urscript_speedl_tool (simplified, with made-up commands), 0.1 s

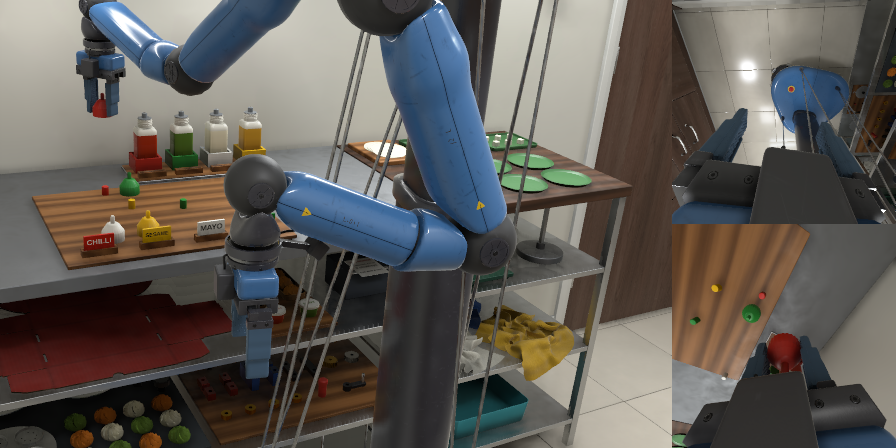R -483 485 1782, 0 100 1, -92 0 40, 42. L -73 559 933, 0 100 0, -27 0 96, 94. Base. Camera 673, 3 38 93, 100 -7 0

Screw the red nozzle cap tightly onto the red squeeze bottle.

right: speedl(in_tool([-0.094, 0.003, -0.097, -0.13, -0.04, -0.04]), a=5)
right: rq_move(151)
left: speedl(in_tool([0.000, 0.000, 0.000, 0.00, 0.00, 0.00]), a=5)
left: rq_move(0)
set_base([0.000, 0.000, 0.00])
